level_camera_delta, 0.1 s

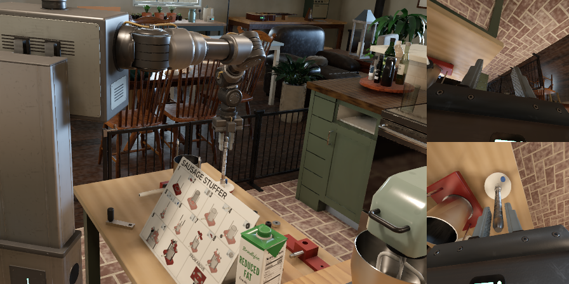R 94 662 1684, 0 100 0, 94 0 35, 27. L -553 677 1529, 32 87 39, -77 0 64, 56. Base. Camera 852, 2 36 93, 100 -7 0

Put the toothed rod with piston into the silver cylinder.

R500500499500438500500 L500500500 B500500500
